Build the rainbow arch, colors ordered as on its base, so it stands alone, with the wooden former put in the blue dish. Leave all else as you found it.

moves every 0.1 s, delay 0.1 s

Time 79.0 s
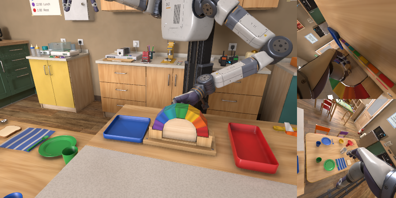C522 R430484460500600500416500446096t515488623i521606624m504606625r487607622l472604602e439454554 L530584399482530406593474474015t515468624i524437625m505439624r490460561l479460555e634525448

L503500510t503474490i497515495l500500498
L504500513t502476491i497514495m501510496r500499497l500500498e504498504
L504500516t502478491i497513495m501509496l500499498
L504500517t502479492r500499498
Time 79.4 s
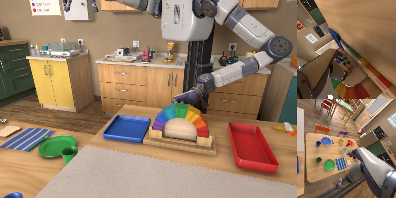C522 R430484460500600500416500446096t515488623i521606624m504606625r487607622l472604602e439454554 L531584402483530406593474474015t515468624i524437625m505439624r490459558l479460553e635525449

L505500518t502480493i498513496m500508497
L505500518r499498499l500499499
L504500517t502478492
L504500514
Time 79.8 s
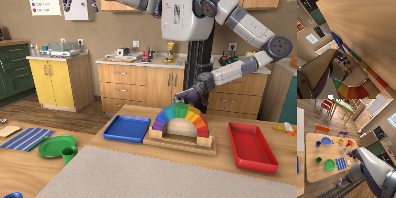C522 R430484460500600500416500446096t515488623i521606624m504606625r487607622l472604602e439454554 L533584409482530406593474474016t516469624i524437625m506439624r490458556l478459551e637525453

L503500510t501480493
L502500507
L501500504
hold
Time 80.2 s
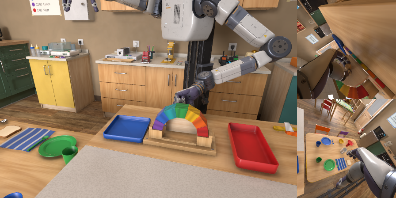C522 R430484460500600500416500446096t515488623i521606624m504606625r487607622l472604602e439454554 L534584413483530406593474474016t516469624i525437626m506439624r490457556l478458551e638525456

L500500501
Lm500507497
hold
L500499500
L501491503
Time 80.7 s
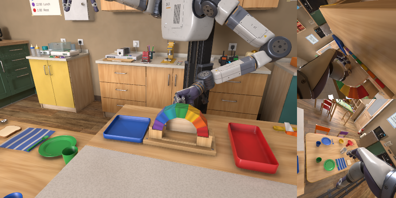C522 R430484460500600500416500446096t515488623i521606624m504606625r487607622l472604602e439454554 L534584414482530406593474474016t516469624i525437626m506439624r490457556l478458551e638525456

L501481507501500500500
L496471511505500499500
L490468512510499499500
L483471511515499498500
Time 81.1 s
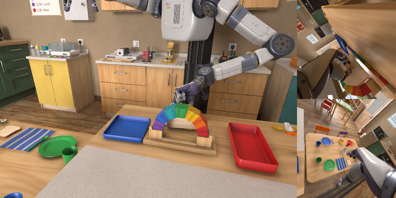C522 R430484460500600500416500446096t515488623i521606624m504606625r487607622l472604602e439454554 L534576416483534407593475473016t516468624i525437626m507438625r490457556l478458551e639519450

L479477510518499497500
L477481509520499496500
L477483509521499496500
L477484508521499496500
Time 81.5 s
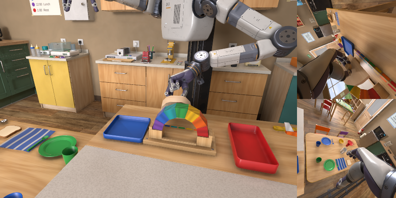C522 R430484459500600500416500446096t515488623i521606624m504606625r487607622l472604602e439454554 L526569421486555418592478469016t515468624i525437626m507438625r490457556l478458551e631514435

L477486507521499496500
L476487504521499496500
L476490501521499496500
L475491498521499497500
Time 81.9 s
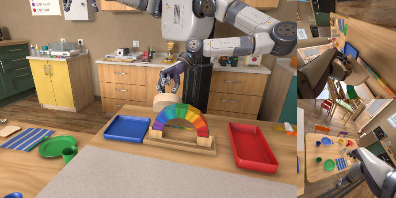C522 R430484460500600500416500446096t515488623i521606624m504606625r487607622l472604602e439454554 L518564423490576435592481465016t515468624i525437626m507438625r490457556l478458551e621511425

L474493496521499497500
L473495494521499497500
L472496491521499496500
L472499489521499496500
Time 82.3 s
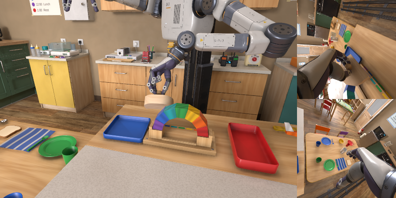C522 R430484460500600500416500446096t515488623i521606624m504606625r487607622l472604602e439454554 L508563423495590458591487462016t515468624i525437626m507438625r490457556l478458551e611514420

L470500486521499497500t503481494i497513495
L470502484521499497500
L469504481521499497500
L469506480521499497500
